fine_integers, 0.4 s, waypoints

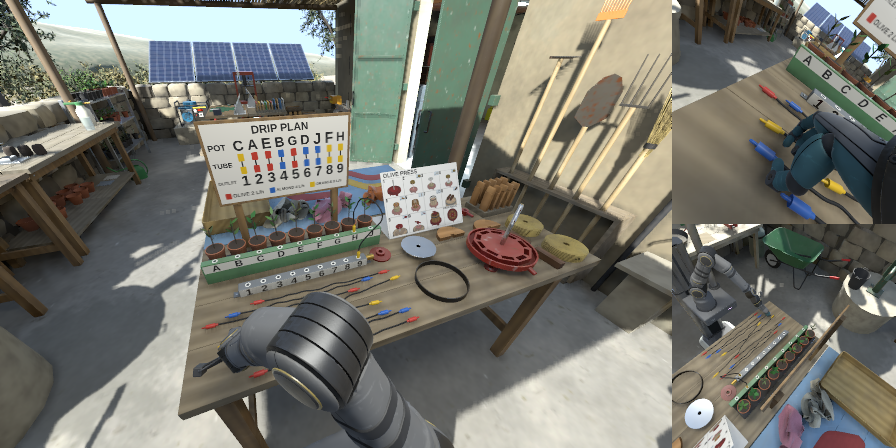R 429 272 859, 1 20 -98, 100 -4 0, 11, tips 14 23 90, 14 56 92, 5 37 62. Base. Head -20 34. Camera 23 130 1512, 78 -28 -57, -34 -94 0
42862,27204,85853,-21564,-20739,-2217,1119,1419,2270,9036,1427,5637,9172,523,3661,6210,0,0,0,-3457,6014

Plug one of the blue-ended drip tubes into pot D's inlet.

42919,28046,83683,-21592,-20729,-2220,1146,1474,2223,9055,1401,5693,9154,522,3668,6228,7,-19,3,-3457,6014
